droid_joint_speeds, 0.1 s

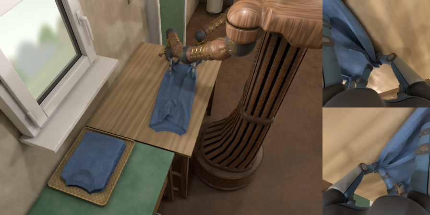R joints 94 60 -137 122 34 -71 46, 384 -334 800, 9 1 -100, 99 9 9, 2, tips 0 -1 177, 140 0 163, 0 20 177, -141 0 162. L joints -32 47 -48 42 36 -80 -114, 552 -315 799, -5 -1 -100, 99 9 -5, 1, tips 0 8 179, 142 0 161, 0 -12 179, -142 0 161. Torso joints 501. Base. Camera 98 1173 2135, 24 -59 -77, -95 -31 -6

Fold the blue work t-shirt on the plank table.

[-0.02, 0.00, 0.02, -0.01, 0.01, -0.01, 0.00, 1.00, 0.000, 0.000, 0.000, -0.022, 0.000, 0.018, 0.000, 0.000, 0.000, 0.025, 0.000, 0.020, 0.00, -0.01, 0.01, 0.00, 0.01, -0.01, 0.00, 1.00, 0.000, 0.000, 0.000, -0.027, 0.000, 0.023, 0.000, 0.000, 0.000, 0.032, 0.000, 0.024, 0.000, 0.000, 0.000, 0.00]
